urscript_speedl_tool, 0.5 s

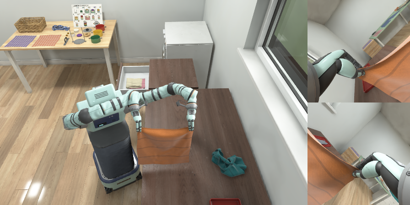R -114 1005 808, 7 90 -43, 15 -43 -89, 0, tips 13 34 105, 17 44 106, 3 39 105. L 180 1004 807, 0 90 -43, 1 43 90, 0, tips 11 -31 105, 15 -40 104, 3 -40 106. Base. Camera 2169, -2 70 72, 100 3 0

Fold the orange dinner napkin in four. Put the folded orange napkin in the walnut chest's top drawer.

speedl(in_tool([0.000, -0.001, -0.001, 0.00, 0.00, 0.00]), a=5) # right
rq_move(255) # right
set_thumb([0.000, 0.000, 0.000]) # right
set_index([0.000, 0.000, 0.000]) # right
set_middle([0.000, 0.000, 0.000]) # right
speedl(in_tool([0.000, 0.002, -0.002, 0.00, 0.00, 0.00]), a=5) # left
rq_move(255) # left
set_thumb([0.000, 0.000, 0.000]) # left
set_index([0.000, 0.000, 0.000]) # left
set_middle([0.000, 0.000, 0.000]) # left
set_base([0.002, 0.001, -0.008])
